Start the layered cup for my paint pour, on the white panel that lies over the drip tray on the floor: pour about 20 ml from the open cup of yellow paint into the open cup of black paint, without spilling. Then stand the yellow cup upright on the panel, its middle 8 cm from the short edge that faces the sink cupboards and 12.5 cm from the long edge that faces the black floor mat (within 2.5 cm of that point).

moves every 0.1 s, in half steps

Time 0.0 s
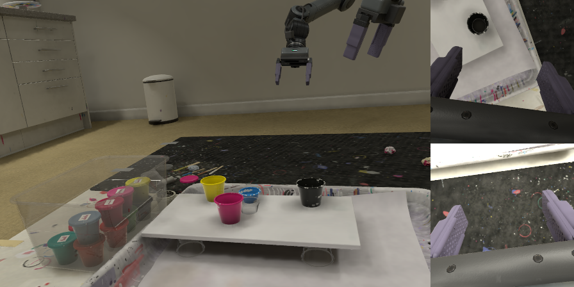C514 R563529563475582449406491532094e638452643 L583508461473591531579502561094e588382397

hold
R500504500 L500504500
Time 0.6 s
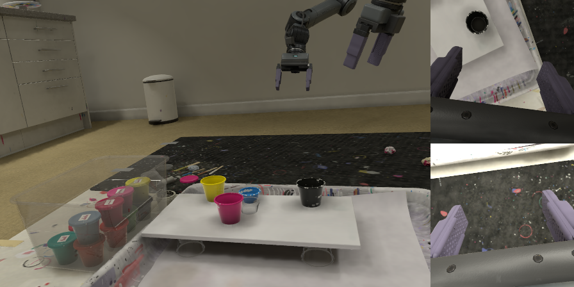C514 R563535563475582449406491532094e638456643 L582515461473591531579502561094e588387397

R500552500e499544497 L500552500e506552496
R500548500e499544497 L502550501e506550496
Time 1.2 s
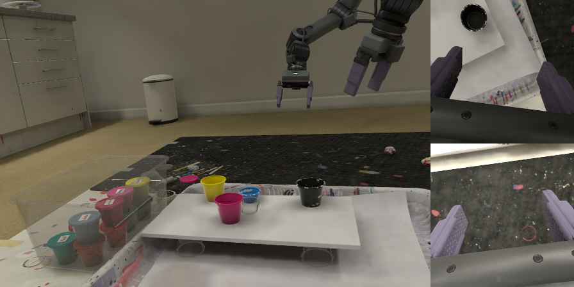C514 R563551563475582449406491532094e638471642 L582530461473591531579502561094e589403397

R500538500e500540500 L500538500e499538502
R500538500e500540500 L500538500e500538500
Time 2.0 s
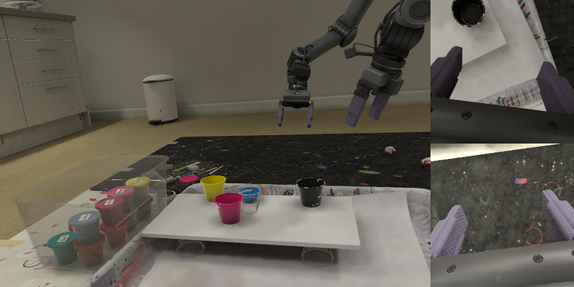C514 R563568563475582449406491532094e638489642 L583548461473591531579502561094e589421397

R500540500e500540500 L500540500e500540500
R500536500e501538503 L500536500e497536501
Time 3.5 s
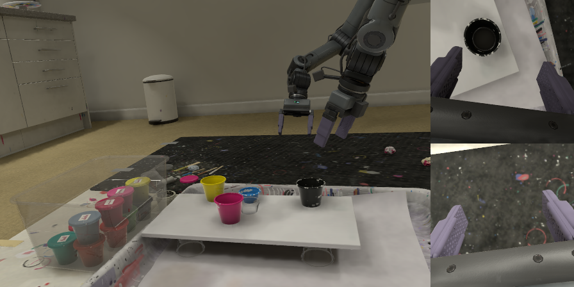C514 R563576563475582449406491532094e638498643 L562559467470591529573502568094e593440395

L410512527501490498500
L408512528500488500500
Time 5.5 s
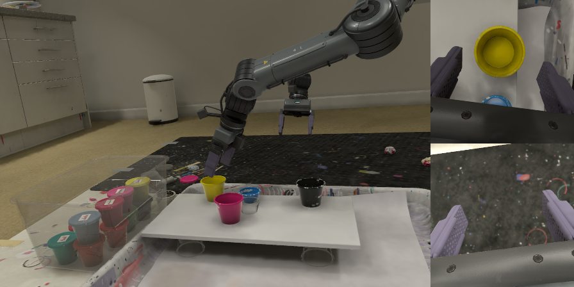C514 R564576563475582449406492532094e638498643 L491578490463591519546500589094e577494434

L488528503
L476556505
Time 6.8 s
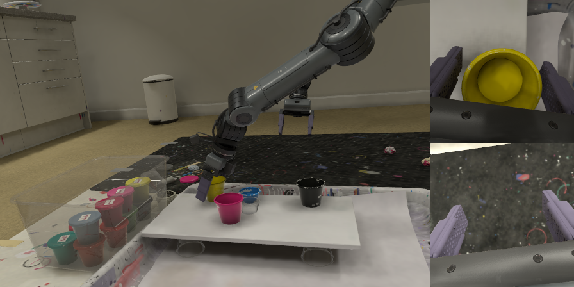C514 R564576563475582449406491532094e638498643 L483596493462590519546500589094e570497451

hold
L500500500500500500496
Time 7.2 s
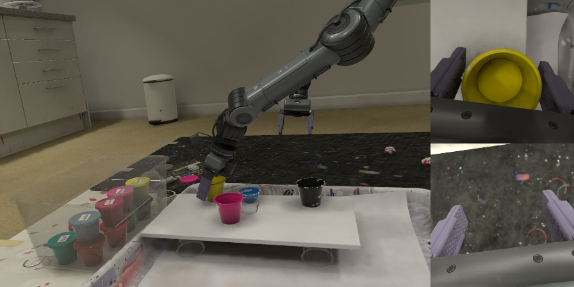C514 R564576563475582449406491532094e638498643 L483596493462590519546500589086e570497451

L500500500500500500496
L500500500500500500496
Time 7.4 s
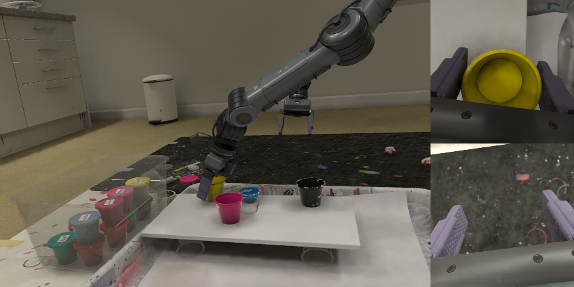C514 R564576563475582449406491532094e638498643 L483596493462590519546500589082e570497451

L500500500500500500496
L500500500500500500496
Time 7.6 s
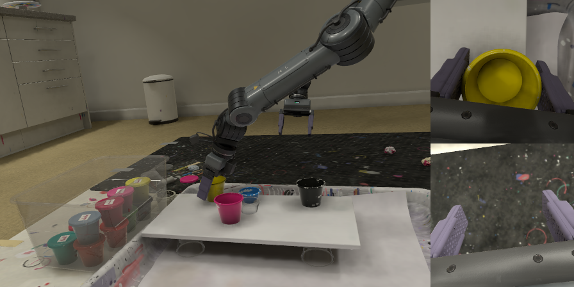C514 R563576563475582449406491532094e638498643 L483596493462590519546500589078e570497451

L500500500500500500496
L500500500500500500496
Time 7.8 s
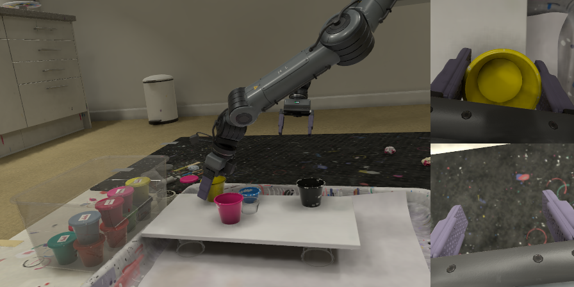C514 R564576563475582449406491532094e638498643 L483596493462590519546500589074e570497451

L500500500500500500496
L500500500500500500496
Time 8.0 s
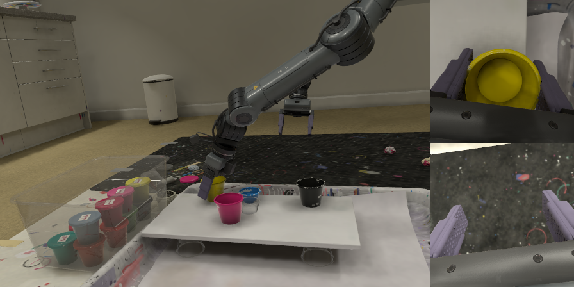C514 R564576563475582449406491532094e638498643 L483596493462590519546500589070e570497451

L500500500500500500496
hold
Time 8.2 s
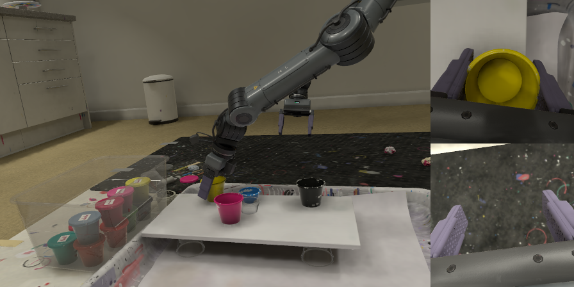C514 R564576563475582449406491532094e638498643 L483596493462590519546500589069e570497451

L500500500500500500496
L500500500500500500496
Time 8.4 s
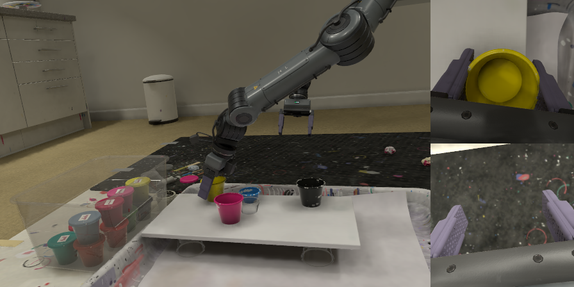C514 R564576563475582449406491532094e638498643 L483596493462590519546500589068e570497451

L500500500500500500506
L500496500
L500480500500500500506e507500488
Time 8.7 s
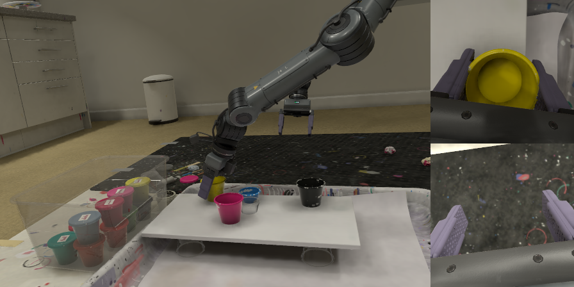C514 R564576563475582449406491532094e638498643 L483595493462590519546500589067e570497451

L500460500e510498476
L501442498
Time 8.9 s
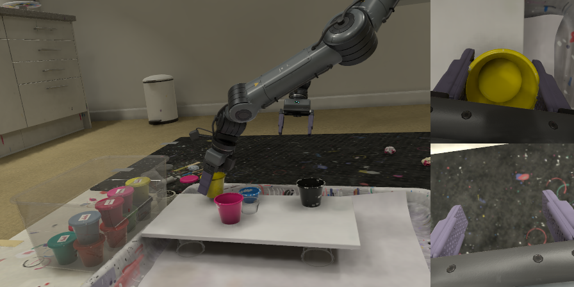C514 R564576563475582449406491532094e638498643 L483593493462590519546500589067e572497448

L499432497
L498432499
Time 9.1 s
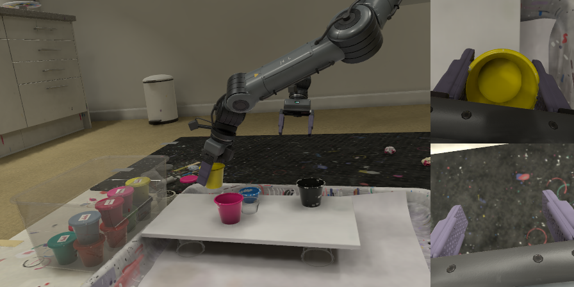C514 R564576563475582449406492532094e638498643 L483584493462590519546501589066e572496444

L497440501
L499464502
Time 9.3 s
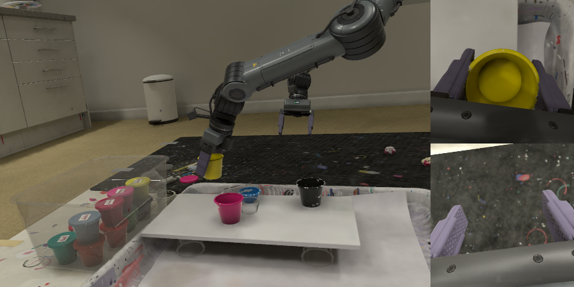C514 R563576563475582449406492532094e638498643 L483577493462590519546501589066e572494441

L499488502
hold
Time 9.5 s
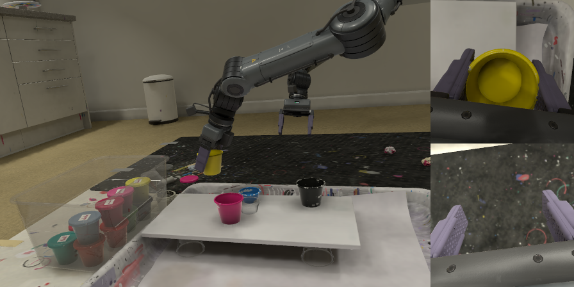C514 R563576563475582449406491532094e638498643 L483575493462590519546501589066e572493440

hold
L527498488499508497500
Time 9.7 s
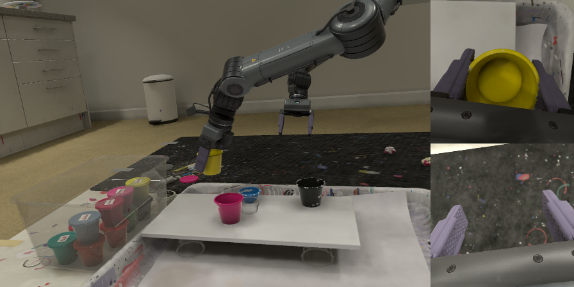C514 R564576563475582449406492532094e638498643 L483575493462590519546500589066e572493440

L554496475498516495500
L573496466497520492500
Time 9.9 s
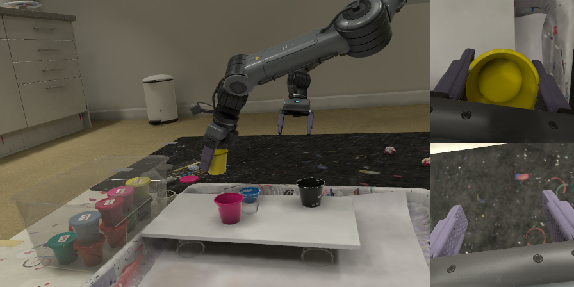C514 R563576563475582449406491532094e638498643 L488575491465591520551500586066e575493435

L584496462493524491500e533488447
L589494459492528488500
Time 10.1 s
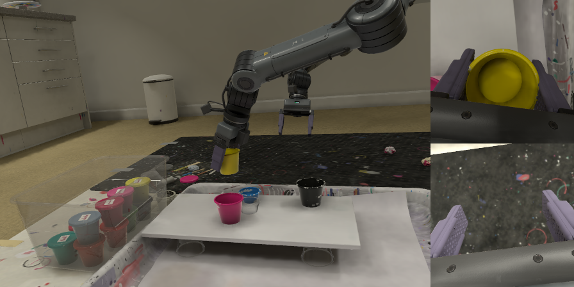C514 R564576562475582449406492532094e638498643 L498574486470593521558501581066e578491429

L590494462490528487500
L589496459488526486500
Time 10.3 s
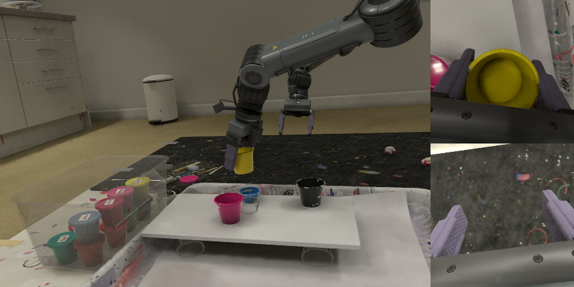C514 R564576563475582449406492532094e638498643 L505574483475594521565501576066e582488423

L590498458487528486500
L588500457485528485500
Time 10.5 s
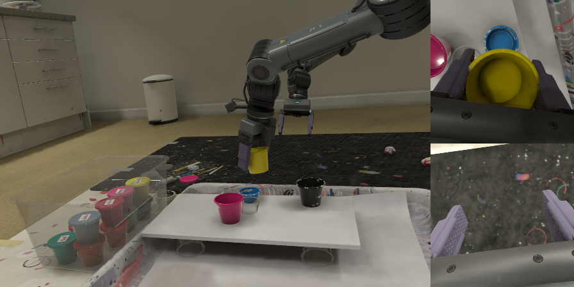C514 R563576563475582449406491532094e638498643 L515573478481596519572501569066e584485418

L584502460483526484506
L579502462482526486500
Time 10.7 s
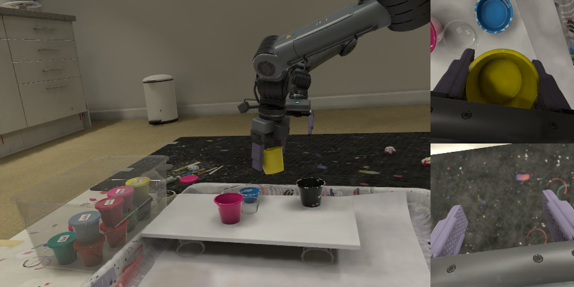C514 R564576563475582449406492532094e638498643 L527573472490599513581500559066e585482415

L575504462479524487500
L572508463479524487500
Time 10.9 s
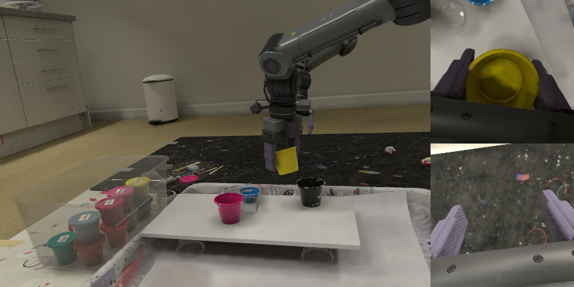C514 R564576563475582449406492532094e638498643 L536574468496600506586501551066e586480413

L567510465478522486500
L562510467477520488500
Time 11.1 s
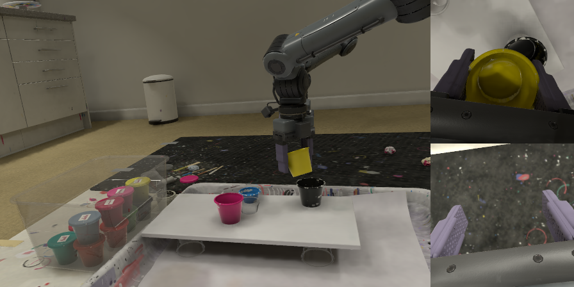C514 R564576563475582449406492532094e638498643 L544575464501600498590500543066e586480412

L553512472476520490500e481498509
L546516474472518488500e470502520
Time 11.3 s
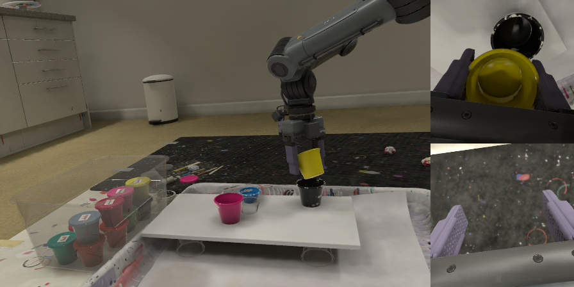C514 R564576563475582449406492532094e638498643 L550576461504599488593500536066e584479413

L534514477473514491500e470510529
L519508491483508495500e483510521
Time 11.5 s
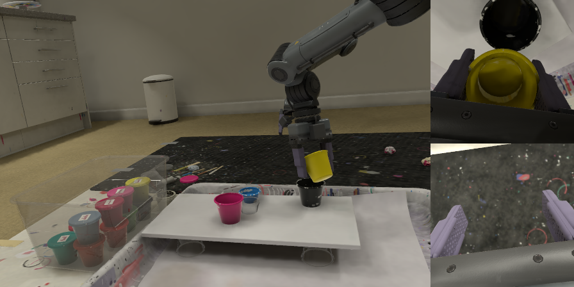C514 R564576563475582449406491532094e638498643 L554578458507597478595500530066e581480416

L505502498
hold
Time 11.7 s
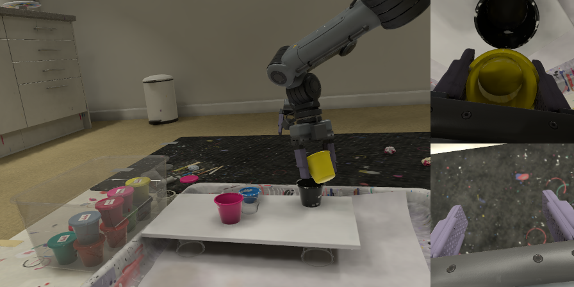C514 R563576563475582449406491532094e638498643 L555578458507597475596500529066e580481417

hold
hold
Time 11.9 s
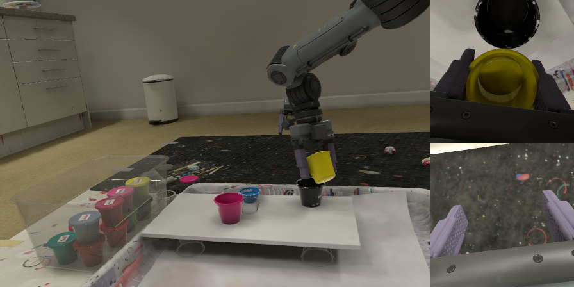C514 R564576563475582449406491532094e638498643 L555578458507597475596500529066e580481417

hold
hold
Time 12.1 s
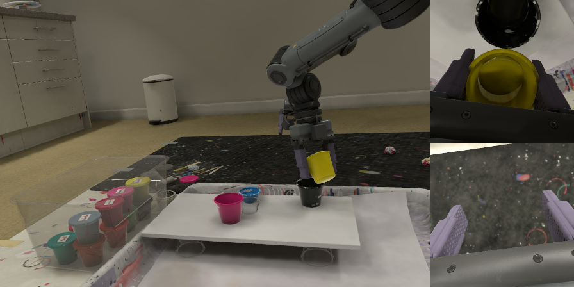C514 R564576563475582449406491532094e638498643 L555578458507597475596500529066e580481417

hold
hold
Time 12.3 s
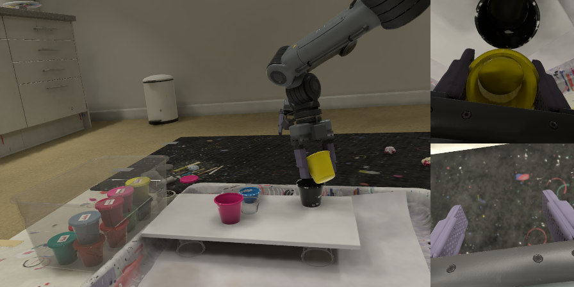C514 R564576563475582449406491532094e638498643 L555578458507597475596500529066e580481417

hold
hold
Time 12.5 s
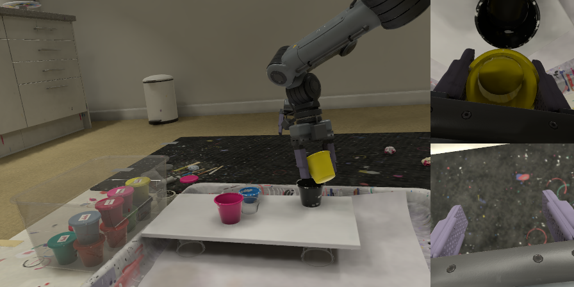C514 R564576563475582449406491532094e638498643 L555578458507597475596500529066e580481417

hold
hold
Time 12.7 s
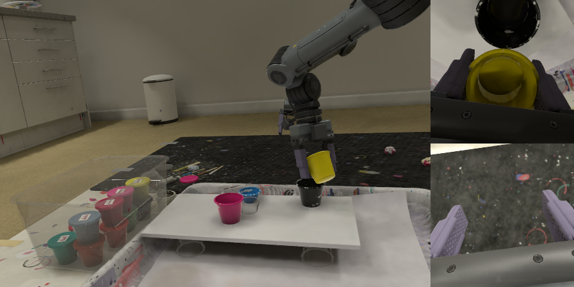C514 R564576563475582449406491532094e638498643 L555578458507597475596500529066e580481417

hold
hold
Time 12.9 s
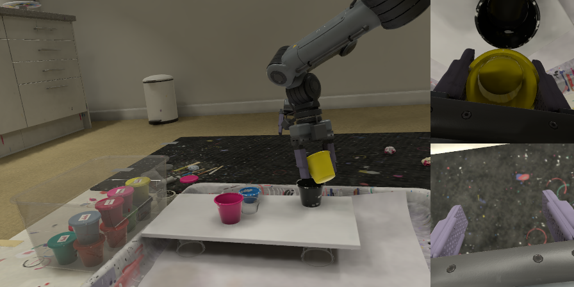C514 R564576563475582449406491532094e638498643 L555578458507597475596500529066e580481417

hold
hold
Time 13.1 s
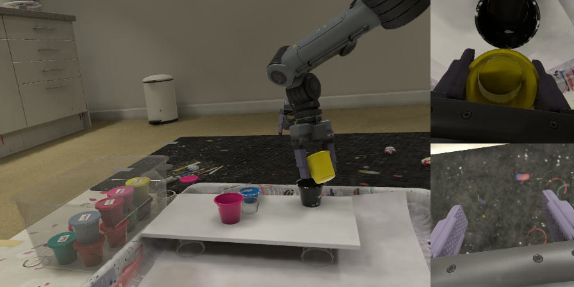C514 R564576563475582449406491532094e638498643 L555578458507597475596500529066e580481417

L502502496491500496500e465488520
L502506494482502492500e430474542
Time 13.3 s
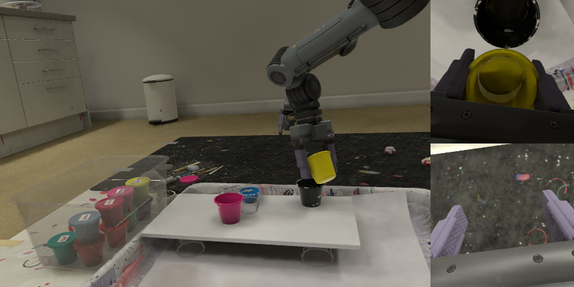C514 R564576562475582449406492532094e638498643 L555579457509596472596500529066e577480419

L497506492475502492500e415466557
L496504494473500491500e415468573
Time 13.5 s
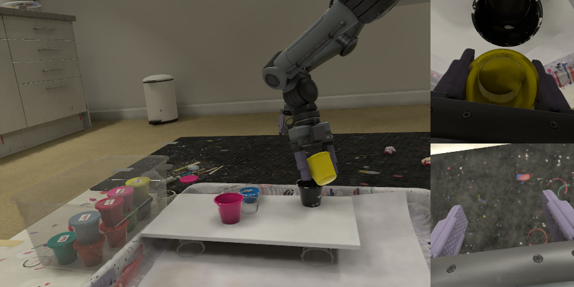C514 R564576563475582449406491532094e638498643 L555579457511593464596500529066e568476425

L499500493473500491500e423470580
L501500492474500494500e438478580
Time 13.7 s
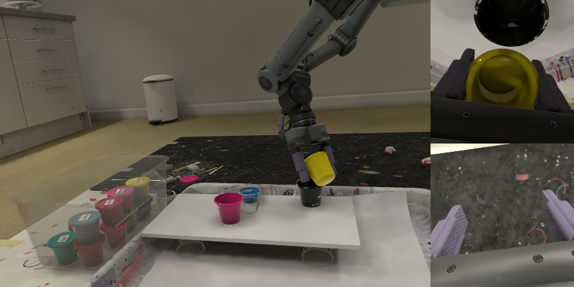C514 R563576563475582449406491532094e638498643 L554580456514588455596499529066e560473434

L503502493476500494500e453488576
L503502497481500494500e468496565
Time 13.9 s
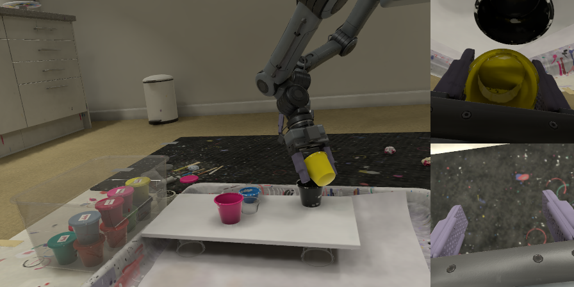C514 R563576563475582449406491532094e638498643 L554580455515585449596500529066e554471442

L501500498484500496500e477496553
L501502498487500495500e482496549
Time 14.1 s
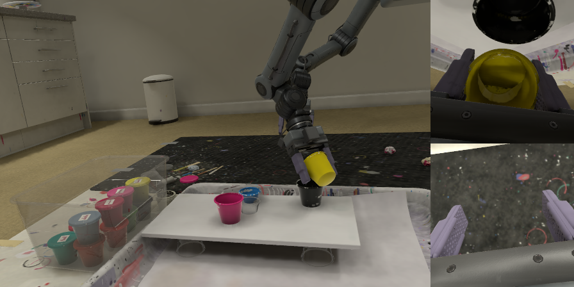C514 R564576563475582449406491532094e638498643 L555580455517580442596500529066e552471448

L500502500489500495500e485500546
L500500500488500497500e488502543
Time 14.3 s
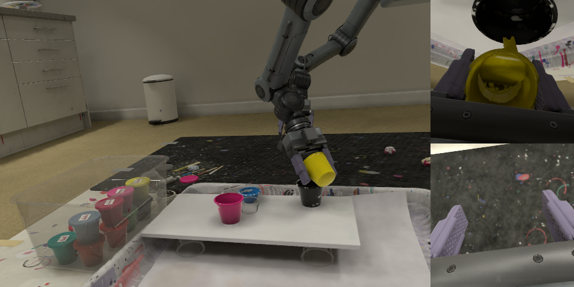C514 R563576563475582449406491532094e638498643 L555580455519577439596500529066e550471453

L500500500488500497500e492502540
hold
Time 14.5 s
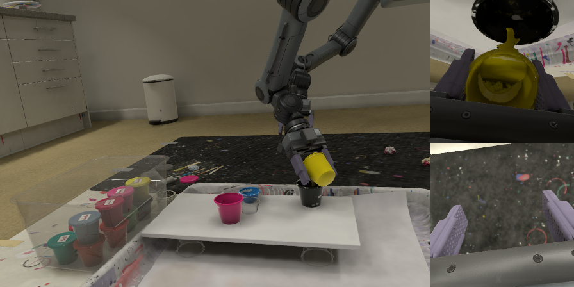C514 R564576563475582449406491532094e638498643 L555580455520574435596500529066e549471458

hold
hold
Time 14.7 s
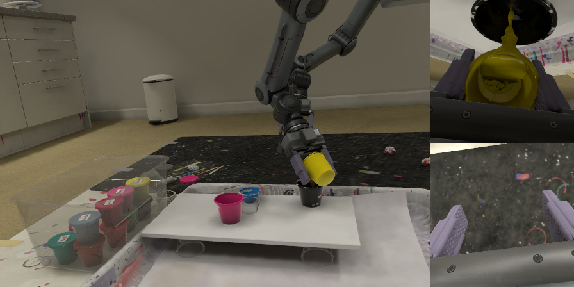C514 R564576563475582449406491532094e638498643 L555580455520573435596500529066e549471458

hold
hold
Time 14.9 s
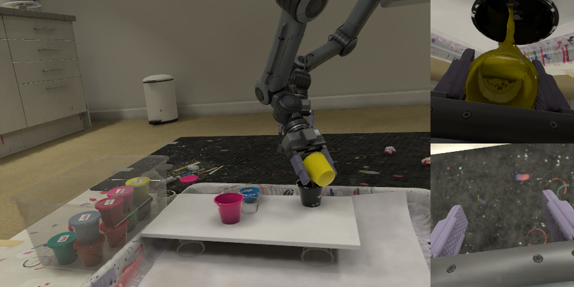C514 R563576563475582449406491532094e638498643 L555580455520573435596500529066e549471458

hold
hold
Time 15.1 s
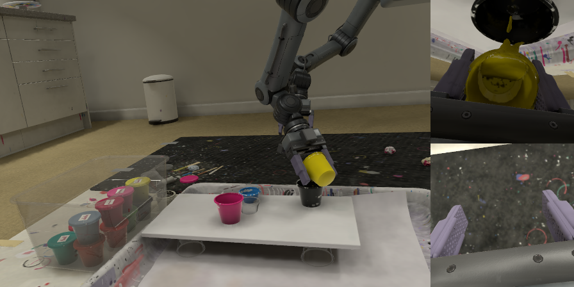C514 R564576563475582449406491532094e638498643 L555580455520573435596500529066e549471458

hold
hold
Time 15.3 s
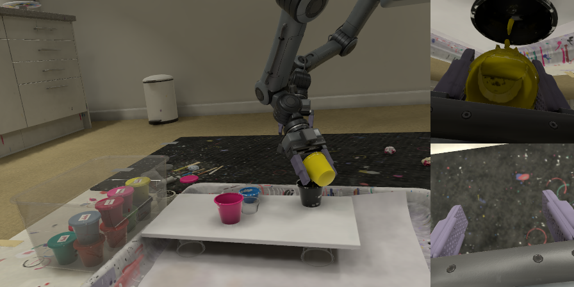C514 R564576563475582449406491532094e638498643 L555580455520573435596500529066e549471458

hold
hold
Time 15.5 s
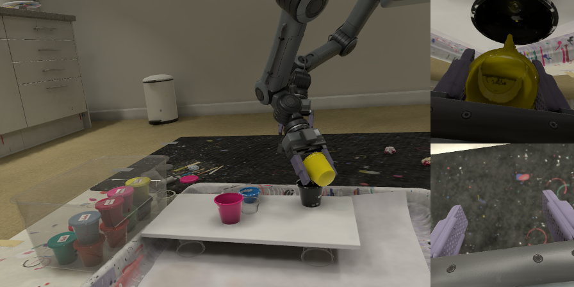C514 R564576563475582449406491532094e638498643 L555580455520573435596500529066e549471458

hold
hold
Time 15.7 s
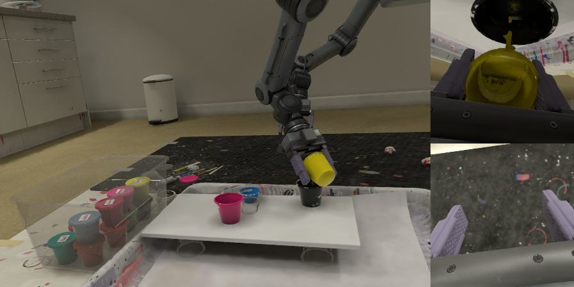C514 R564576563475582449406491532094e638498643 L555580455520573435596500529066e549471458

hold
hold
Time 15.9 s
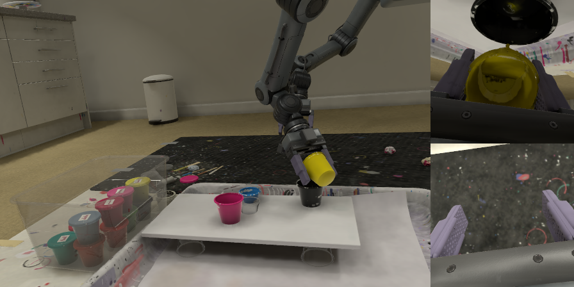C514 R564576563475582449406491532094e638498643 L555580455520573435596500529066e549471458

hold
hold
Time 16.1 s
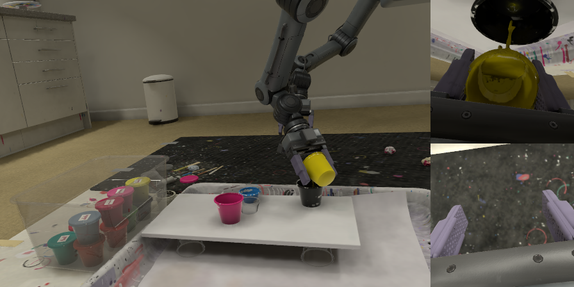C514 R564576563475582449406491532094e638498643 L555580455520573435596500529066e549471458

hold
hold
